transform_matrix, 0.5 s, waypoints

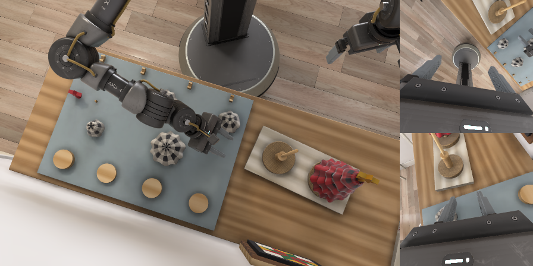R 559 -219 112, 44 55 -70, 78 -62 0, 48. L 446 100 409, 0 0 -100, 0 -100 0, 110. Base. Camera 667 -325 1182, -15 4 -99, 23 97 0
right matrix: 0.437 0.783 0.443 0.559 0.552 -0.622 0.555 -0.219 0.710 0.002 -0.704 0.112; gripper: 0.048
left matrix: 1.000 0.001 -0.001 0.446 0.001 -1.000 0.000 0.100 -0.001 0.000 -1.000 0.409; gripper: 0.110
base: 0.000 0.000 0.000

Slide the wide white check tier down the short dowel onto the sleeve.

right matrix: 0.437 0.784 0.441 0.500 0.553 -0.621 0.556 -0.416 0.709 0.001 -0.705 0.115
left matrix: 1.000 0.001 0.000 0.446 0.001 -1.000 0.000 0.100 0.000 0.000 -1.000 0.409
